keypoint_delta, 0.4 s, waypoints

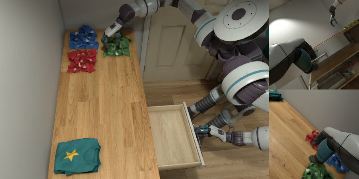R -105 1033 1204, 0 100 0, -93 0 -37, 50, tips 22 23 153, 30 93 155, 6 93 155. L 494 1296 652, -76 64 12, 63 77 -10, 31, tips 21 -33 153, 30 -85 154, 6 -84 154. Base. Camera 2019, 4 79 61, 100 -5 0

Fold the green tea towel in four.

R500500500t500500500i500500500m500500500 L506495499497496500503503499t500500501i500501500m500500500 B500500500
